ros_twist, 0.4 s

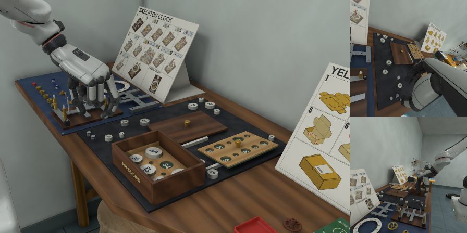R 439 161 107, -1 4 -100, 78 -63 -3, 47, tips 21 32 177, 33 100 178, 9 100 178, -14 57 93, -31 55 84. Base. Camera 178 -754 555, 44 78 -45, 87 -49 1

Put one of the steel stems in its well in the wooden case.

twist: {linear: {x: -0.032, y: 0.055, z: -0.031}, angular: {x: -0.10, y: -0.05, z: 0.15}}
gripper: {position: 0.047}
thumb: {thumb_x: 0.000, thumb_y: 0.000, thumb_z: 0.000}
index: {index_x: 0.000, index_y: 0.000, index_z: 0.000}
middle: {middle_x: 0.000, middle_y: 0.000, middle_z: 0.000}
ring: {ring_x: 0.000, ring_y: 0.000, ring_z: 0.000}
little: {little_x: 0.000, little_y: 0.000, little_z: 0.000}
cmd_vel: {linear: {x: 0.000, y: 0.000}, angular: {z: 0.000}}
